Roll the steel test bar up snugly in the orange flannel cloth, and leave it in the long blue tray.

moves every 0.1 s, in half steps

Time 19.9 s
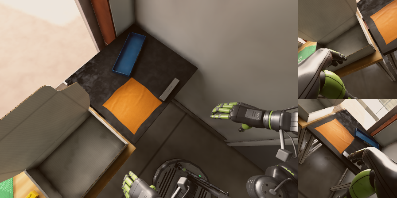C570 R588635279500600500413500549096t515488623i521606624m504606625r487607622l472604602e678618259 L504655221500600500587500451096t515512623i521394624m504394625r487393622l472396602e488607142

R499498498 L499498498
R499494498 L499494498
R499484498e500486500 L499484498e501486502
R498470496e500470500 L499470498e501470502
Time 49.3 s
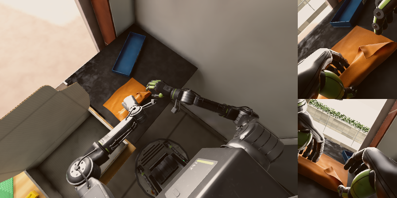C570 R515693331442581512435445552037t515521624i521573625m504573625r488574621l472575609e631664288 L490702315506600505555501417038t516478625i521422626m504428626r487433622l472432609e454639233

Lt500494499i500503500m500503499r500499499l500497500
Lt501482496i500509499m501506498l500496500
Lt502471491i500515497m501510497
L499498498500500500500t502467489i500516497m501511497r500504499
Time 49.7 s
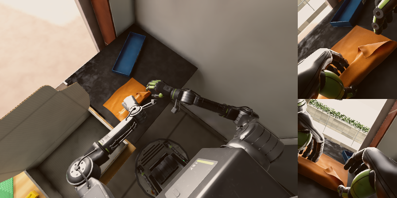C570 R515693331442581512435445552037t515521624i521573625m504573625r488574621l472575609e631664288 L490702315506600504555501417036t516476624i521424626m504428626r487432621l472430609e454639233

Lt501471491i500515497r500503500
Lt501470490i499516497
Lt502468488i499517496m500512496r501503499l500501500
Lr501504499
hold
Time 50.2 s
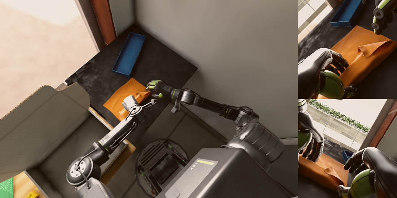C570 R515693331442581512435445552037t515521624i521573625m504573625r488574621l472575609e631664288 L490702315506600504555501416034t518475624i520424625m504428625r488433621l472431609e454639233

hold
Lm501512497
R497498499
hold
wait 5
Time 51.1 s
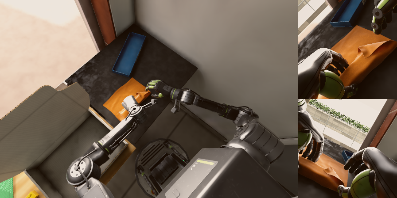C570 R515693332442581512435445552037t515521624i521573625m504573625r488574621l472575609e630664288 L490702315506600504555501416034t518475624i520424625m504428626r488433621l472431609e454639233

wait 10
Lr500504499
R500498496 L501498497499500498500
R498500492 L501498497494502492500
R492502486 L501496497487502484500
R489504479502502499500 L503494496482502478500
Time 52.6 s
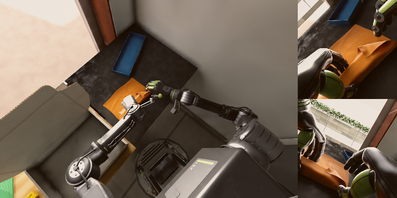C570 R514693330442581512435445552037t515521624i521573625m504573625r488574621l472575609e630665287 L490702315511599500554494416034t518475624i520424625m504428626r488433621l472431609e453638233

R488508473 L504494495477502474500e498484508
R488510473504502498500 L503494494476502472500
R486510474 L503492496476502472500
R483512477 L501494497475504470500
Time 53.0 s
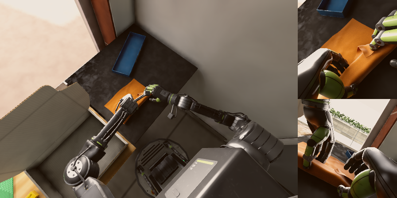C570 R511695325443581515435445552037t515521624i521573625m504573625r488574621l472575609e626670281 L491701314530594483549469419034t519475624i520424625m504428626r488433621l472431609e453636235

R481514481501500497500 L499494498473504471500
R477514487 L499494498475502475500
R476514493i500501500r500498500l500498500 L501494497479502477500
R480510501t500505499i500499500m500499500r500495500l500495500 L502494495487500484500
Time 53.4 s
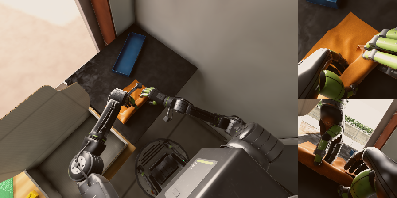C570 R507699323444582515434445552037t515521624i521573625m504573625r488574621l472575609e621673278 L492700313547582466539447425034t519475624i520424625m504428626r487433622l472431609e457636238

R485504506t500504500i500496500m500496500r500496500 L502496495496500493500t500469489
R489500506r500497500
R493498504t500500501i500499500m500499500r500498500l500498500 L501496497
R496498502501502502500t501512497i500496499m500498499r500496500l500497500 Li501518497
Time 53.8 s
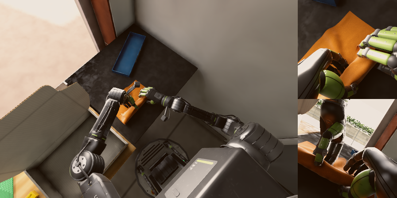C570 R504700324444582515434445552033t515522625i521570625m504569625r488569621l472570609e619674279 L492699313549580465538444426034t520474624i520423625m504428626r487433622l472431609e457636238

Rt502523494i500491498m500495499
R499498498500500500500t502524493i500490498
Rt503522493i500491498m500495499r500498500l500498500
Rt503524492i500490498m500494499r500497500l500497500
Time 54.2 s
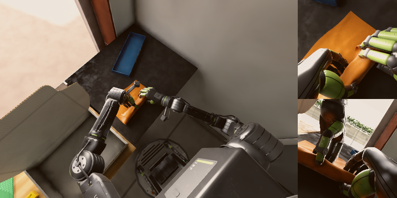C570 R504701324444581515435445552022t515529623i521565624m504567625r488566621l472568609e619674279 L492699313549580465538444426034t521473624i520422625m504428626r487433622l472431609e457636238

Rt503526491i500489497m500493498
R499496498t504528490i500488497m500492498r500497500
Rt504529489i499487496m500491497r500496500l500498500
Rt504529489r500495500
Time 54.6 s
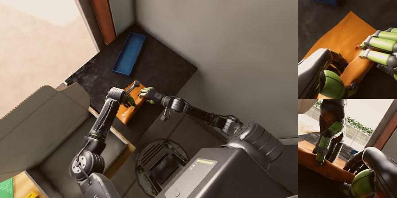C570 R504701324444581515435445552021t514530624i521564625m504567625r487566622l472565609e619674279 L492699313549580465538444426033t521473624i520421626m504428626r487433622l472431609e457636238

Ri499486496l500498500
Rm501491497r501493498 L503498496
Rt504528489i500487496l500499500
Rt504528490l500499500
Rt503526491i500488496m500492498
Ri499489497 L503496496
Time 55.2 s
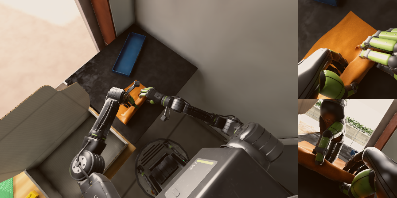C570 R504700325443581515435445552021t515529624i521563625m504566625r487565623l472562609e619674279 L492699313549580465538444426033t521473624i520421626m504428626r487433622l472431609e457636238

Rt503525492 L501494497t497474491i500518497
Rr500495498 L500494500t496479493i501516497m500511496r500503499
Rt503524492l501499500 L500494500499502498500t496481495i501515498m500511497
R497498499i500490497 L500492500t496487496i501512498m500507497r500500499l500498500
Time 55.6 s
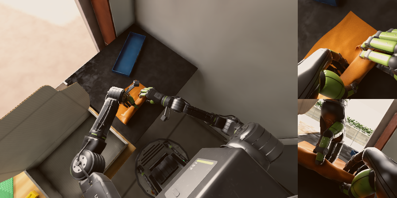C570 R504700324443581515435445552021t515529624i521563625m504565625r487564622l472562609e619674279 L492699314550579464537443427034t521473624i520421626m503427627r487433622l472431609e457636239

R496498500498500496500t503523493 L497490499t495500499i501506499m501501498r500494500l500493500
R491494505493502490500t502522493i500491497r501496499 L491484500501498497500t494510501i501502500m501495499r500489500l500489500
R488490507484502483500m501493498 L482478500503496496500t494512501
R486490508479500477500t502521494 L472474490512490501500t497513501i501502500m500495500r500493500l500494500
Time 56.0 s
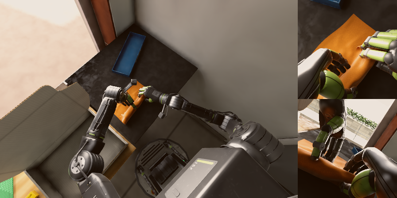C570 R502700326451587509430455556019t515529624i521562625m504565625r488564622l473561609e616674283 L489696314552579466538444427045t515482625i521422626m504423626r487423621l472420609e457635239

R489490508476500472500 L463474477519484506500t499507500i500498500m500496500r500496500l500496500e445492448
R488490507476500472500t502520494 L464472467523486508500t500504500i500496500m500496500r500496500l500496500e442492438
R488492507476500472500r500497499l500499500 L467472463524492510500t501502500i500496500m500497500r500496500l500497500e447492435
R489492508476500472500t502519494i499493498 L469476462527494513500
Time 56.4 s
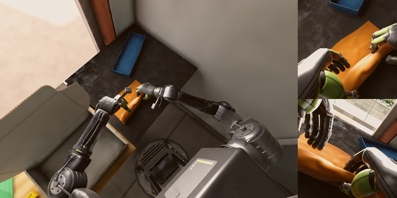C570 R500700327471595492423482561019t515529624i521563625m504565626r488564622l473561609e608670296 L481690308547587485549460422055t515488625i521418626m504418626r487418621l472416610e445633226

R489492508478500471500t502518495m500494498 L473478467528494514500t500502500l500499500
R489492508478502471500t502517495 L483486477528496519500
R489492508477502474500i500493498 L493494490526500523500m500499500
R489492508477500474500t502516495 L497496499523500526500
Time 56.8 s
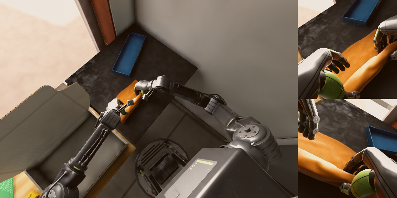C570 R499699329492597476422509562020t514528625i521562625m504564626r487564622l473560609e596666305 L477688305533594505554485417057t515489625i521418626m504417626r487417621l472415609e439634215

R487494509476500472500m500495498 L497498499524500528500i500499500r500499500l501499500
R487496509476500472500t502516496i500495499 L497500499526500527500
R489498508476500472500 L497498499522500524500
R489498506477502474500t502517495i500494498 L499498498515500515500
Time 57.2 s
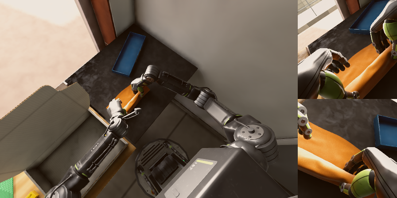C570 R497698330512590458427537558020t514529625i521562625m504564626r487564622l473560609e582661311 L476688306515597521555510417058t515489625i521417626m504417625r487416621l473414609e440638212

R489498506481502476500 Le500500500
R487500509486500482500t502512497i500496499m500496499r500499499l499502500
R484498513491500487500t501502499i500502500m500501499r500503500l499508500
R483496511497500495500t501495500i500505500m500504500r500506500l500511500
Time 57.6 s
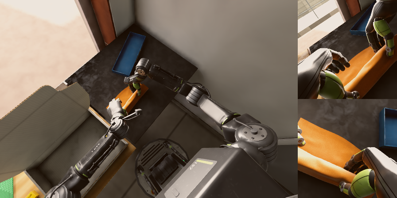C570 R494698332523584450433550554020t515530624i521564625m504565626r487565622l472563609e570656314 L476688306514596522555511417058t515489625i521417626m504417625r487416621l473414609e439638212

R485496510504500503500t500494500i500506500m500505499r500506500
R488496511506500506500t500491501i500507500m500506500r500506500l500507500
R492494511506500508500t500494500m500505500r500504500l500505500
R503490510510500510500r500503500l500504500
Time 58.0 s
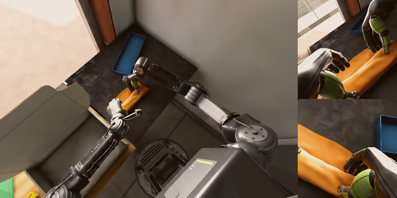C570 R491698335519586453430545555037t515521624i521573625m504573625r487573622l472574609e568655314 L476688306514596522555511417058t515489625i521417626m504417625r487416621l473414609e439638212

R516488509512500514500t500497500i500502500m500503500r500503500l500503500
R522486511513500516500l500502500
R522484511513500516500t500497500i500503500m500502500r500503500l500503500
R522484511513500516500
